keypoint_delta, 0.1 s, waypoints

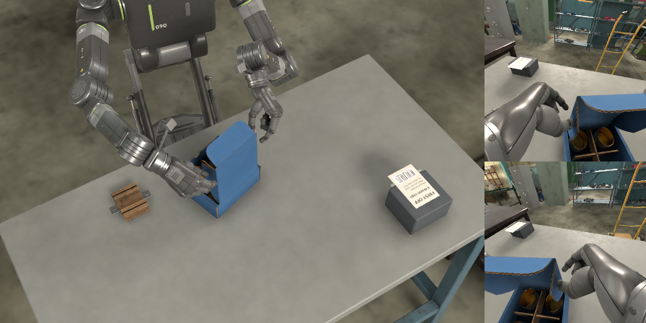R -107 1442 978, 52 75 41, 60 2 -80, 9, tips 14 30 124, 15 64 126, 6 43 74, -10 40 66, -21 39 59. L 24 1444 1122, -35 76 -55, -85 -1 53, 8, tips 13 -30 124, 15 -64 125, 7 -43 74, -10 -40 66, -21 -39 59. Base. Camera 1634, -1 81 58, 100 1 0

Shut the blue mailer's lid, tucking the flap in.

R503501503498499504503499496t501499501i500500500m500500500r500500500l500500500 L494499494496502505504503500t502502500i500500501m500500500r500500500l500500500 B501500500
